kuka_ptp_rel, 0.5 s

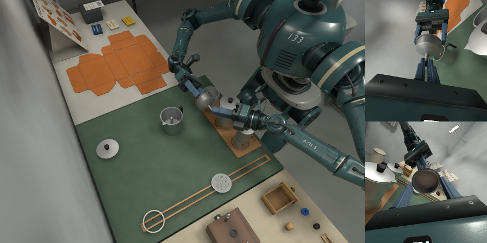R joints 43 49 -63 108 -29 40 -143, 396 -20 989, -3 100 0, 64 2 77, 71. L joints 42 65 -70 140 -2 -21 169, 387 62 992, 59 -78 -20, -32 0 -95, 7. Torso joints 383. Base. Camera 733 475 1674, -26 -51 -82, -89 46 0

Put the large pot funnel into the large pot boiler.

R: PTP_REL {A1 0.29, A2 -0.70, A3 -0.51, A4 0.34, A5 -0.76, A6 -1.16, A7 0.57}
R: GRIP(59.6)
L: GRIP(0.4)
